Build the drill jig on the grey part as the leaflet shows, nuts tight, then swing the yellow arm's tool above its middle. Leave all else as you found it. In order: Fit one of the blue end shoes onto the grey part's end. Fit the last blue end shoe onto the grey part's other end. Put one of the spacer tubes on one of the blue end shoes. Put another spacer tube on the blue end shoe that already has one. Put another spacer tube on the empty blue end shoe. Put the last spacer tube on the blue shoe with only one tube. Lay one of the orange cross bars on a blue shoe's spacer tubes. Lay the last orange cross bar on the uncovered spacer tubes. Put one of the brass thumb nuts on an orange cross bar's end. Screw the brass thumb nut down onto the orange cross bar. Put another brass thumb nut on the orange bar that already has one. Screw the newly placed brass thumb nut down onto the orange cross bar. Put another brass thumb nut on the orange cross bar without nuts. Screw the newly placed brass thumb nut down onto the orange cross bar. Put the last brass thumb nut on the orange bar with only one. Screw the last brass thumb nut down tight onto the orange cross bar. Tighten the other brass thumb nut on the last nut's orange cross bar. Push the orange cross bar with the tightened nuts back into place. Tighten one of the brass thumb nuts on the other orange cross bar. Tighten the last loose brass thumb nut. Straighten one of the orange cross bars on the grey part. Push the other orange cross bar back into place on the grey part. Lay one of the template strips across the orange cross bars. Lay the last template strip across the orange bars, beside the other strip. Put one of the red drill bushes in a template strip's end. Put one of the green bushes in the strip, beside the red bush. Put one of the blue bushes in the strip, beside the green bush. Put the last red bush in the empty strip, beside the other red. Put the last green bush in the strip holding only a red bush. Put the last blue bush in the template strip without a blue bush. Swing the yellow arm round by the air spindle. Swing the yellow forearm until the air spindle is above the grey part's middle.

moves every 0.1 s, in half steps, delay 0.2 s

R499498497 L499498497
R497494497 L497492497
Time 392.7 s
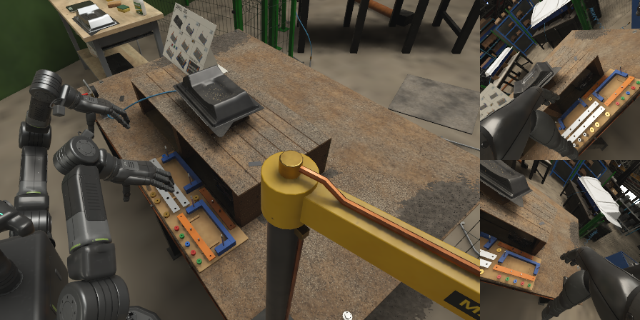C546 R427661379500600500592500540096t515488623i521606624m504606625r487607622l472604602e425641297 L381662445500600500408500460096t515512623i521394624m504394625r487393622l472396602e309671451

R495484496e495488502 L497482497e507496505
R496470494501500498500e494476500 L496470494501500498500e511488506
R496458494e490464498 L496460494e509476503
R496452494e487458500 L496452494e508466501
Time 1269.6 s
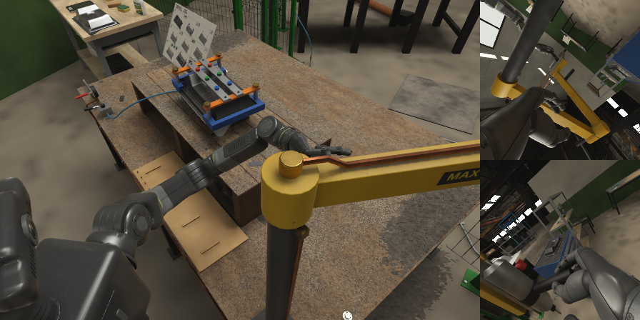C546 R545631211581529551553500415017t515534623i521563625m505568626r488561622l472563609e440642156 L554633372593474473528500596035t515478625i524428626m506428626r490460566l478461560e453685409

hold
R505498504500498500500 L511500476t500503500i500498500m500498500
R514498507500494500500 L523502451500498500500t500508500i500492500m500492500
R529500515500492500500 L530504437500496500500t500513500i500487500m500487500
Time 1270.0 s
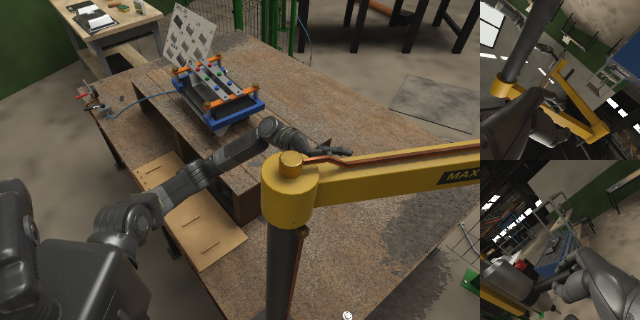C546 R545631211581529551554500416017t515534623i521563625m505569626r488561622l472563609e439642156 L554633371593474473528500596036t515479625i524428626m506428626r490460566l478461560e453685409

R543500522500488500500 L532504437
R552500532500484500500 L531506441500498500500e525496490
R557500541500482500500 L530506443500498500500
R558500545500480500500 L528506442500498500500
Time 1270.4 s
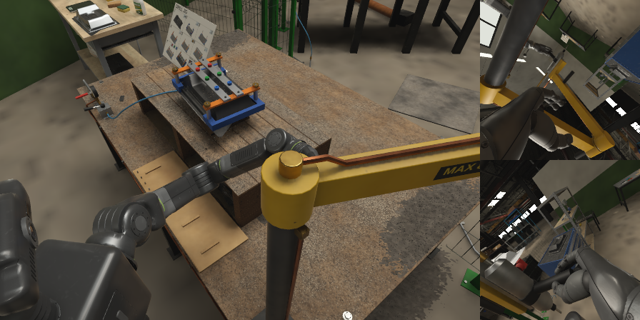C546 R552631213576529558561500421017t515534623i521563625m505568625r488561622l472563609e444642158 L561634358593474475526500597061t515491625i524415626m506415626r490460566l478461560e459685406

R555500546500480500500 L526504441500498500500
R553500546500480500500 L527504440500496500500
R552500545498480499500 L527502440
R551498547498480499500 L526502441500498500500e533494480
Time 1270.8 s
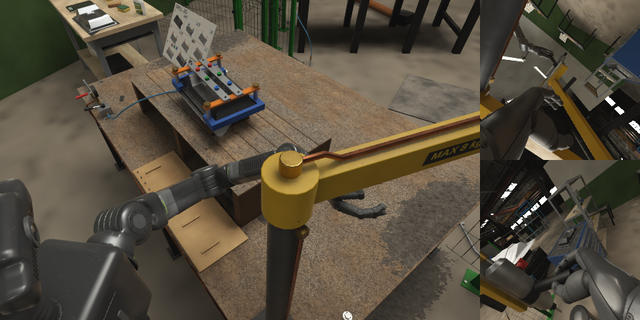C546 R563631222567529569572500430017t515534623i521562625m505568625r488561622l472563609e453642163 L567635346594475477524500597062t515491625i524415626m507415626r490460566l478461560e465685403

R548498548499482502500 L528504442500498500500e534494478
R547498552499482502500 L526504441e534494477
R544498553500480500500 L526504441498498499500e536494473
R542498554500480500500 L525502443500496500500e536494473
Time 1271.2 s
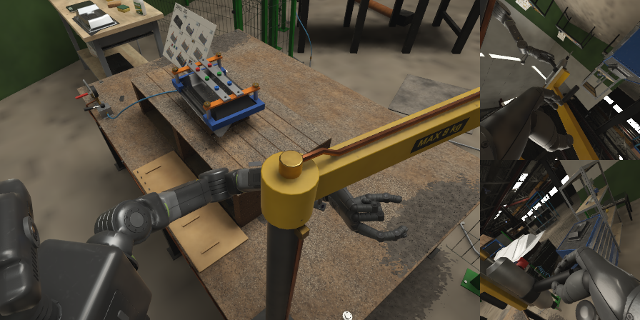C546 R573631230556529577581500441017t516533623i521562625m505568625r488561622l472563609e461640169 L573636333594475478522500597062t515491625i524415626m507415626r490460566l478461560e473683398

R540498553500480500500 L526504441500496500500e537494469
R535498549498482499500 L526504441e538492467
R529498543498486499500 L523502444500498500500e533492468
R520498533500490500500 L514500463e524496477
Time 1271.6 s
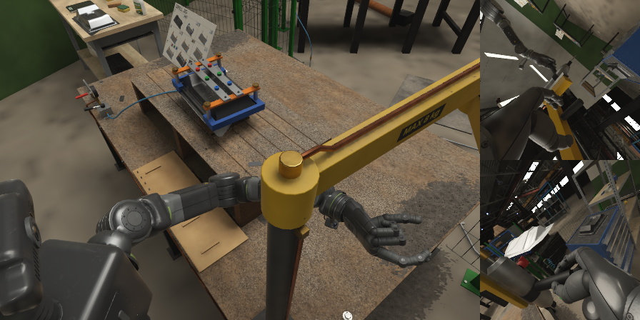C546 R581631240545529584588500453016t516533623i521562625m505567625r488561622l472563609e470638178 L579637321595474481520500598062t515491625i524415626m506415626r490460566l478461560e480682392

R511500523500492500500 Le508500490
R501500513
hold
hold
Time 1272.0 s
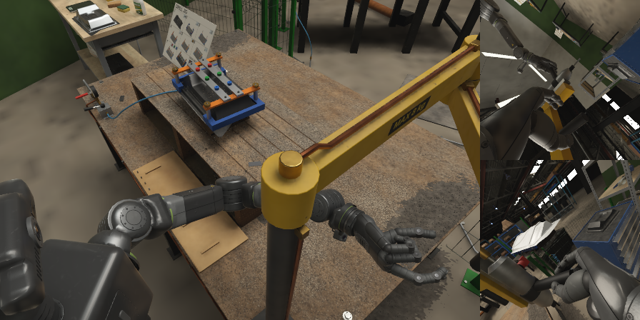C546 R584631245539529587591500459016t516533623i521562625m505567624r488561622l472563609e473639182 L581638316595475481519500598062t515491625i524415626m506415626r490460566l478461560e483681389

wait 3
L497498501
L497498503
hold
hold
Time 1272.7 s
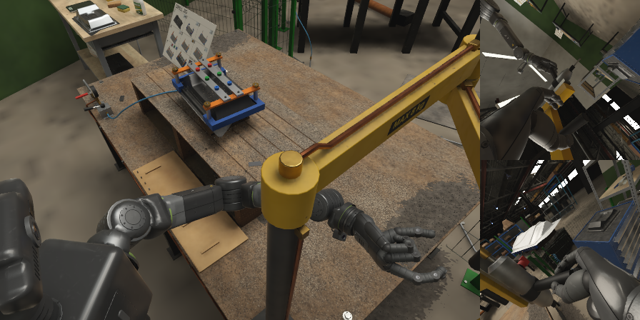C546 R584631245540529587591500459016t516533624i521562625m505567624r488561622l472563609e473639182 L581638316595475481520500598062t515491625i524415626m506415626r490460566l478461560e483681389

hold
Rt501510498i500496499m500492497 L516492497
Rt500501500i500499500m500499500 L533488493
Rt500499500i500501500m500501500r500501500l500501500 L545484489
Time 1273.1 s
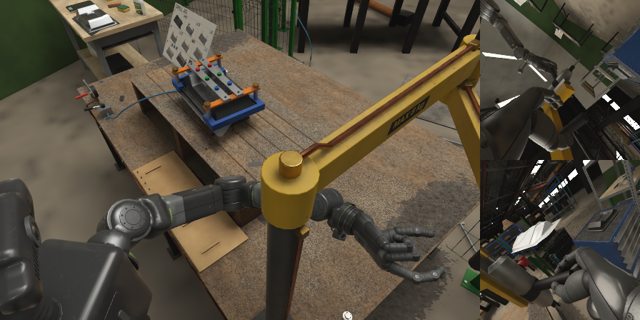C546 R584631245540529587591500459017t516532624i521562625m505567624r488561622l472563609e473639182 L582638317595475481520500598062t515491625i524415626m507415626r490460566l478461560e483681388

Rt500499500i500502500m500501500r500502500l500502500 L545486489
Rt500499500i500503500m500502500r500503500l500503500 L542486490
Rt500498500i500503500m500503500r500504500l500504500 L537488492
Rt500490500i499510500m500509500r500510500l500511500 L533486493
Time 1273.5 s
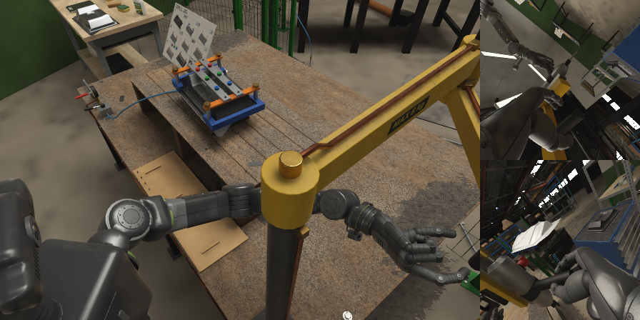C546 R584631245540529587591500459022t516530624i521565625m505569625r488563622l472565609e473639182 L591635314595475481520500598062t515491625i524415626m506415626r490460566l478461560e490680380

Rt499481499i499515500m500514500r500517500l500515500 L531488492
Rt499484500i500514500m499512500r500515500l501513500 L531488492
Rt499491500m499506500r500510500l501508500 L528488493
R498496499m499500500l500504500 L528488493
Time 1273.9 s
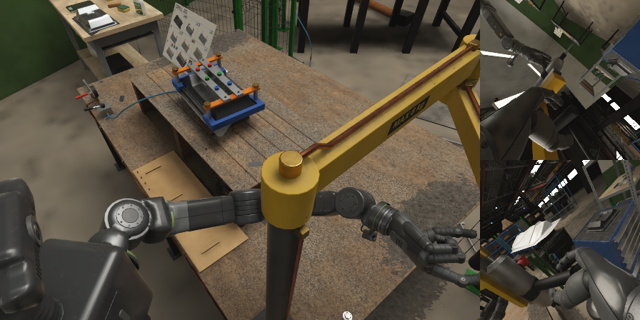C546 R584631245540530587591500458052t515514624i521579625m505582625r488579622l472581610e473639182 L599633313595475481520500598062t515491625i524415626m506415626r490460566l478461560e494678373

L526490495
L517494496
hold
hold
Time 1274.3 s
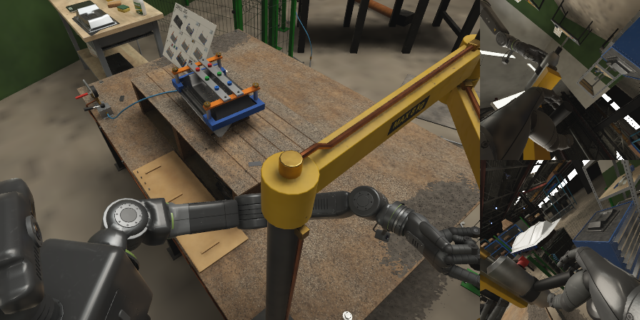C546 R585631245540530587591500458056t515511624i521582625m504583625r488583622l472585610e473639182 L604632312595475481520500598062t515491625i524415626m506415626r490460566l478461560e498675368

hold
hold
hold
R496498500
hold
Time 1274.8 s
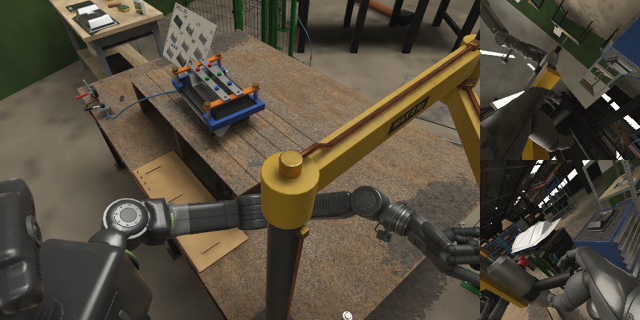C546 R585631245540529587591500458056t515511624i521582625m504583625r488583622l472585610e473639182 L604632312595475481520500598062t515491625i524415626m506415626r490460566l478461560e498675368

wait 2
R492496480 Lt500495500i500505500m500505500
R488498459
R485498443 L496496499t500495500i500505500m500505500
R485498443 Lt500496500i500505500m500506500
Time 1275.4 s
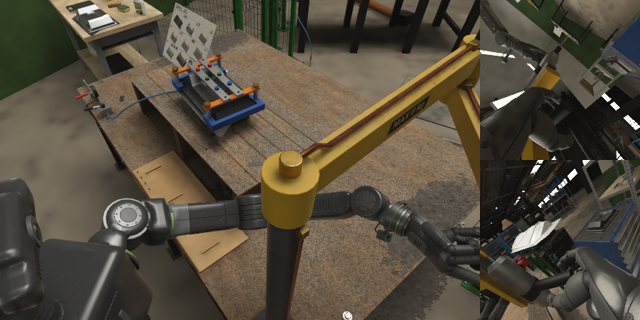C546 R584631243540529587591500458056t515511624i521582625m504582625r488583622l472585610e472639180 L604632312595475481520500598057t515489625i524418626m506417626r490460566l478461560e498675368

R484496445 Lt500496500i500505500m500506500
R485498448 Lt500496500i500505500m500506500
R485498448 Lt500496500i500506500m500506500
R487498450 Lt500496500i500506500m500506500
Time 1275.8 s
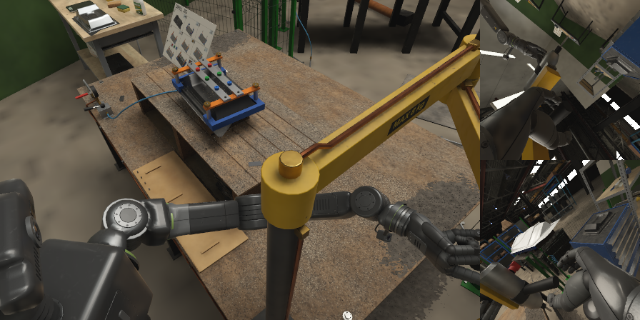C546 R581631231540529587591500458056t515511624i521582625m504582625r488583622l472585610e468642175 L604632312595475481520500598045t515484625i524424626m506425626r490460566l478461560e498675368

R491498467 Lt500495500i500506500m500506500
Lt500495500i500506500m500506500
Lt500495500i500506500m500506500
Lt500494500i500506500m500506500
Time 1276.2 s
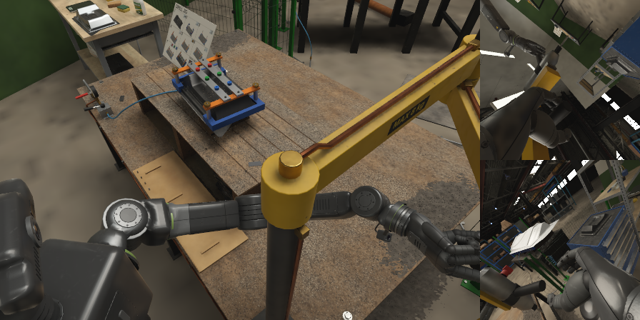C546 R580631223540529587591500458056t515511624i521582625m504582625r488583622l472585610e465643173 L604632312595475481520500598032t515479625i524431626m506432626r490460566l478461560e498675368

Lt500494500i500506500m500506500
Lt500494500i500506500m500506500
Lt500494500i500506500m500506500
Lt500494500i500506500m500506500
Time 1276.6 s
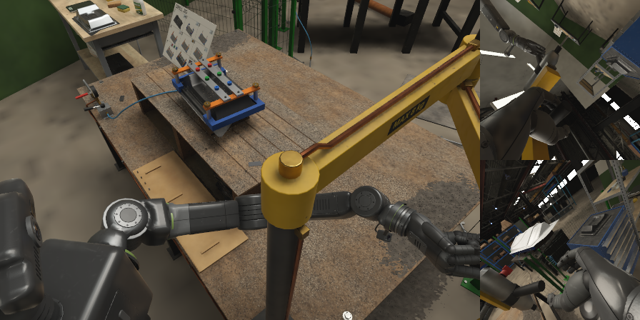C546 R580631223540529587591500458056t515511624i521582625m504582625r488583622l472585610e466643173 L604632312595475481520500598017t515472625i524439626m506440626r490460566l478461560e498675368

Lt500494499i499502499m500506499
Lt500494499i499501499m500505499
Lt500495500
Lt500499499i500502499m500501499
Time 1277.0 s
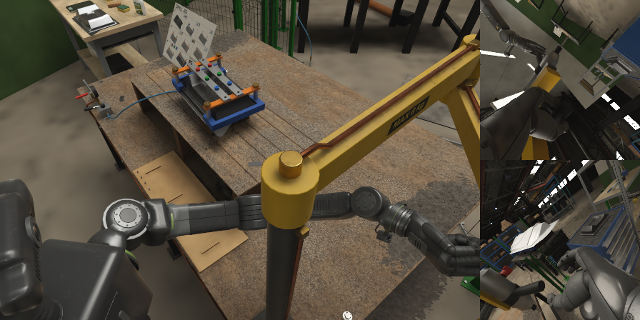C546 R580631223540529587591500458056t515511624i521582625m504582625r488583622l472585610e465643173 L604632311595475481520500598004t515464624i524443626m506447626r490460566l478461560e498675368

Lt501494498i499506499m499504498r500500499l501500498
R495496502 L494496504t501489495i498508497m499507496r500500497
Lt501488496i498508497m499507496l501500497
Lr500500497
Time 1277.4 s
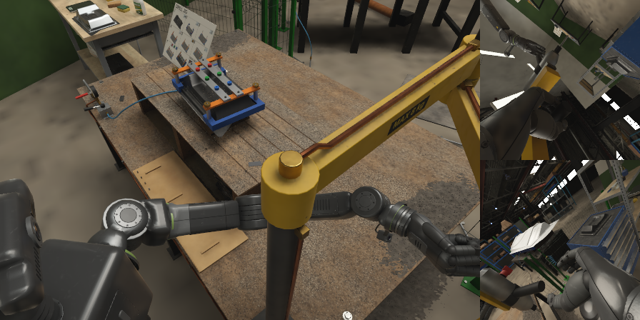C546 R580631223540529587591500458056t515511624i521582625m504582625r488583622l472585610e465643173 L604632311595475481520500598000t515461623i523445625m506449625r490460564l479461558e498675368

R497498503 Lt501491497r500500497l501500497
Lm500505498r500500497
Lt500492497r500500497l500500498
L497496507r500499497l500500498e500496504
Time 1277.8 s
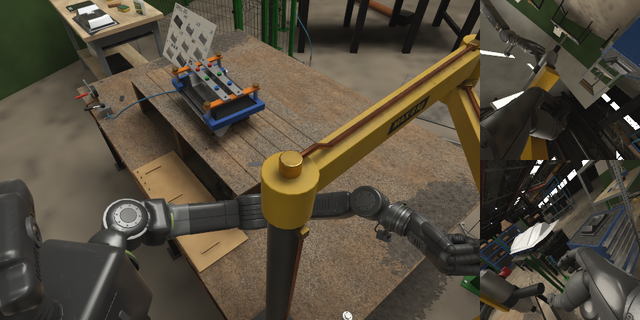C546 R579631223540529587591500458056t515511624i521582625m504582625r488583622l472585610e465643173 L604632312595475481520500598000t516459623i523446624m506450624r490460561l480461555e498675368

Re501494503 L499496515e500494506
L499496525501498498500r500499498l500499498
L499496536501496498500
L500498545
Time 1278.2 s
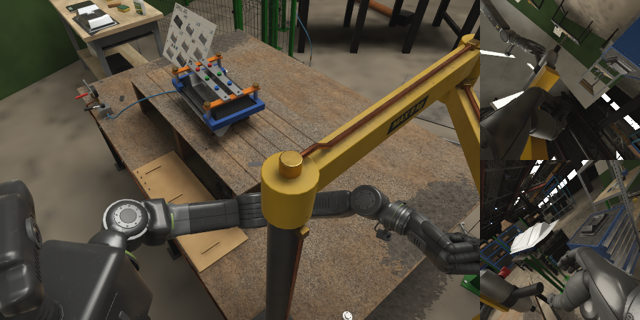C546 R580631223540529587591500458056t515511624i521582625m504582625r488583622l472585610e465642173 L604631313595475481519500598000t516459622i523446624m507450624r491459558l479460553e497675369

L499498553500496500500r499499499l500499499
L498498561500496500500
L498496570500494500500t499493498r500499499l500499499
L494498579500494500500r500498499
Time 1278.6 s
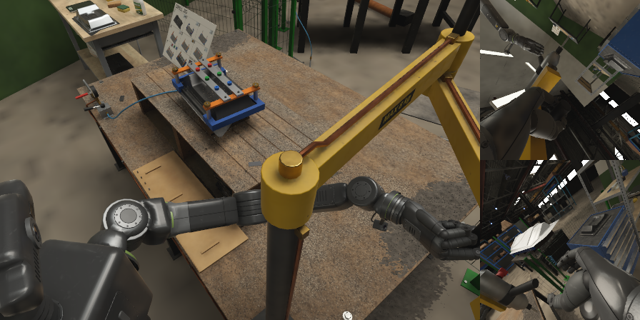C546 R579631223540529587591500458056t515511624i521582625m504582625r488583622l472585610e465642173 L604631322595474484517500599000t516458622i523446624m506451624r490459556l478459551e496675373

L491498586500494500500t499494498m499505497
L486498595500494500500e478498541
L479498601500494500500e474498548
L473498607500494500500e468500550
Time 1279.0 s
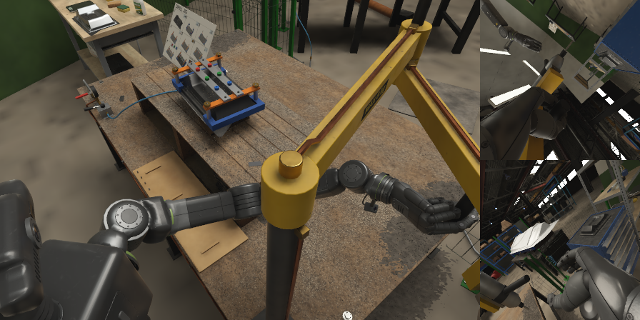C546 R579631223540529587591500458056t515511624i521582625m504582625r488583622l472585610e465642173 L603631338596475488513500599000t515458622i523446624m506451624r490457556l478458551e492676380

L466498609500494500500m500504498e465504549
L460498607500494500500t501492497e460504549
L455498603500496500500e456504550
L448498600500496500500i500504499e451502552
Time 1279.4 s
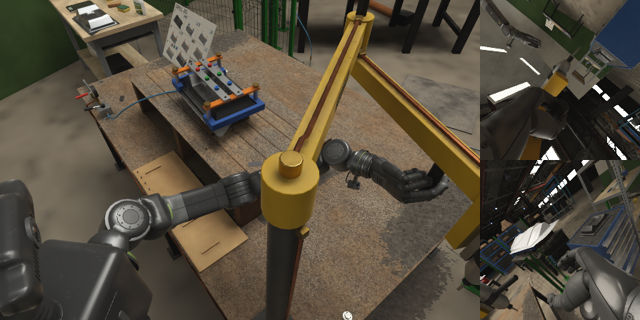C546 R579631223540529587591500458056t515511624i521582625m504582625r488583622l472585610e465642173 L597632358596474492508500600000t515458622i523447624m506451624r490457556l478458551e484677390

L445498597500494500500e447502551
L440496593500494500500e443502549
L436498591500494500500i499505498e439502548
L430498589500494500500
